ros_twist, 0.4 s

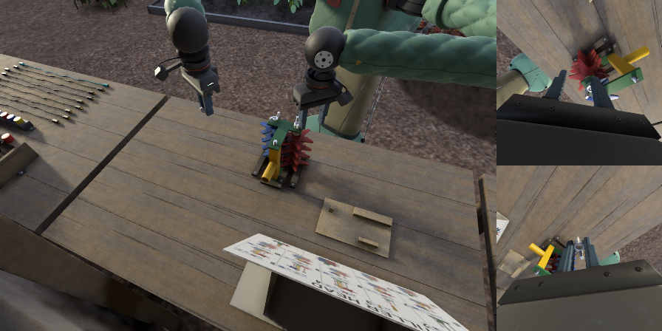R 882 45 239, 0 0 -100, -15 -99 0, 19. L 693 266 195, 0 0 -100, 89 -45 0, 46. Camera 1177 545 698, -40 -47 -79, -71 70 -6

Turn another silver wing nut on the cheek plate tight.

right_twist: {linear: {x: 0.001, y: 0.003, z: -0.001}, angular: {x: 0.00, y: 0.00, z: 0.00}}
right_gripper: {position: 0.000}
left_twist: {linear: {x: 0.001, y: -0.092, z: -0.001}, angular: {x: 0.01, y: 0.00, z: 0.13}}
left_gripper: {position: 0.047}
